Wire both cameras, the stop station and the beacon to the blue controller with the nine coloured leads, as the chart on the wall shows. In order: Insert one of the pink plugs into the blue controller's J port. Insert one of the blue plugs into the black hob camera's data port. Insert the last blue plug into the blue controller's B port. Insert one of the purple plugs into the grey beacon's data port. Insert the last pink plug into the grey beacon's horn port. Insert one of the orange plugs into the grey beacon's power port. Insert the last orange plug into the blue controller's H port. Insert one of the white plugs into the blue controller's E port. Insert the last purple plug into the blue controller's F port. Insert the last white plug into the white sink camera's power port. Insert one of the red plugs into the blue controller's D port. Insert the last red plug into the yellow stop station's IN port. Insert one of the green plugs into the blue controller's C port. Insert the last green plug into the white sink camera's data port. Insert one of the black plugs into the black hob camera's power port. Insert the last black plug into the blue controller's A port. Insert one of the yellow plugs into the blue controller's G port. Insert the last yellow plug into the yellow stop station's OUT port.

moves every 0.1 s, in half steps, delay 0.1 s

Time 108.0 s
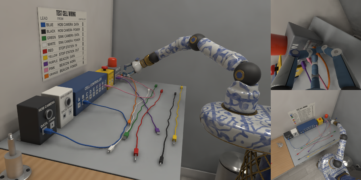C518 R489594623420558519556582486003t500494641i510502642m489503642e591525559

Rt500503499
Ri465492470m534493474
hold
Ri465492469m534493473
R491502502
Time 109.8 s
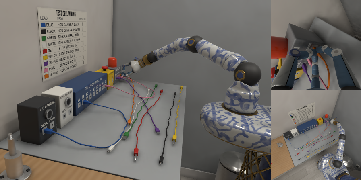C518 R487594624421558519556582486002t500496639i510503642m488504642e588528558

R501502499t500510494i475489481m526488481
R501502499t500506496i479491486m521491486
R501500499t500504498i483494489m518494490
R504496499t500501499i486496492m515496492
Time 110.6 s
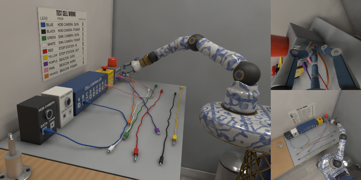C518 R489592623420558518556582487003t500495640i510501642m488503643e593522558

R531476493t500493503i505504502m496503502
R517486495t500489505i506506503m495505503
Rt500488505i506507503m495506503
Rt500491504m496505503
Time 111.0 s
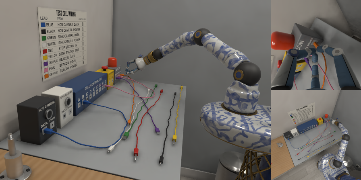C518 R495588622420557519556582487015t500487643i515506644m485506644e597517558

Rt500494503i503504502m497503502
R503498497t500494501i504504501m496503501
R506492486500490500500t500492501i506505501m493504501
R508486471499478499500
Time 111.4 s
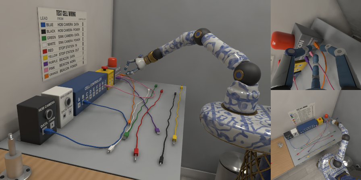C518 R495588622420558518556582487026t500479646i519510646m482510646e597517558

R510484442500468497500
R510486416500462497500t500498500i502501500
R508490398500462497500
R504498388500462497500
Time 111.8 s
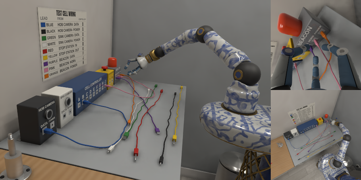C518 R497585610419559502559581499039t500473647i524514647m476513647e600513558

R503502381500462497500
R503502381497464497500
R503500381497464497500
R503500381500464497500
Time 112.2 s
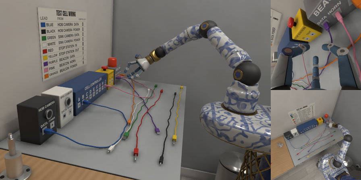C518 R498585581423560478558580516040t500472646i524514647m476514647e602505553

R503502381500464497500
R501502380500462497500
R500502381500462497500e485490484
R501502383500464497500e484492485
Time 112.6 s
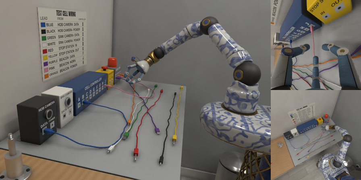C518 R498585555433562460553579532040t500472646i524514647m476514647e600501549

R501502383500464497500
R501504383500464497500
R501504383501464499500
R503502381501464499500
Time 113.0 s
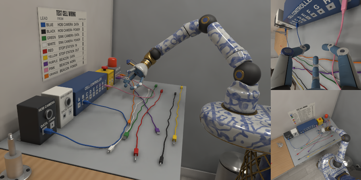C518 R498586529446563444544577545040t500472646i524514647m476514647e595499545

R501502383501464499500
R501504383501466499500
R501504383501466499500
R501504383501466499500
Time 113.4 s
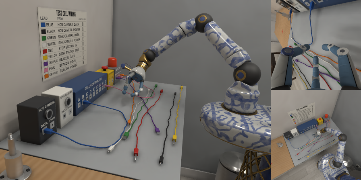C518 R499587507461564434533577555040t500472646i524514647m476514647e589499540

R500504384501464499500e455514465
R501506385501464499500e454518464
R501512397501468499500e452522462
R501522415503470500500
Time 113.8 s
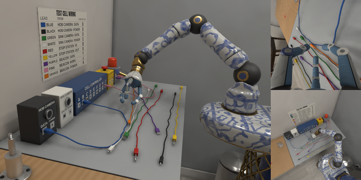C518 R499588481480566427518575563040t500472646i524514647m476514647e579501532

R500532443503472500500
R500534467500478500500
R499522487500488500500
hold
